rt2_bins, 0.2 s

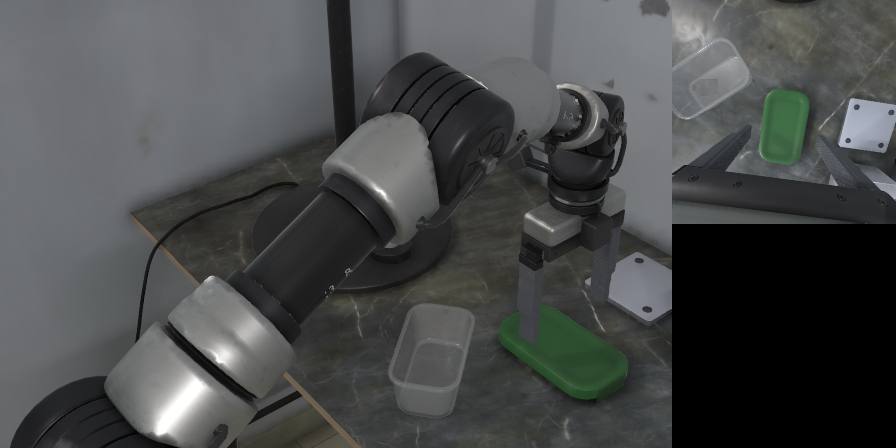R 651 132 83, 0 0 -100, 100 0 0, 118. Camera -75 -469 838, 45 70 -55, 82 -57 -6

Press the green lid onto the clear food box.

0 128 128 120 128 128 128 20
